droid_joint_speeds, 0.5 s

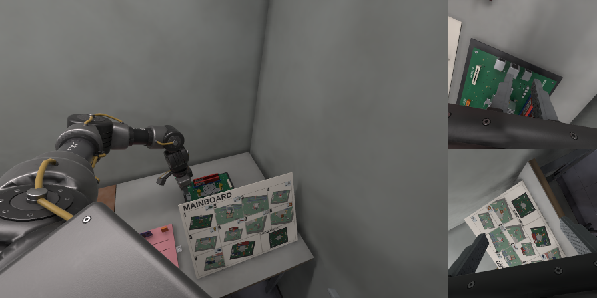R joints -23 34 -34 132 0 -34 -65, 327 -127 980, 67 54 -51, -51 -16 -84, 110. L joints 56 60 -86 86 -63 -15 87, 437 481 898, 1 1 -100, 43 90 1, 29. Torso joints 924. Base. Head 34 43. Camera 118 48 1624, 60 41 -69, 57 -82 0

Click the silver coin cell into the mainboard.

[0.00, 0.00, 0.00, 0.00, 0.00, 0.00, 0.00, 0.00, -0.46, 0.53, 0.01, 0.71, 0.39, -0.24, 0.45, 0.74, 0.000, 0.000, 0.000, 0.000, 0.00, 0.00]
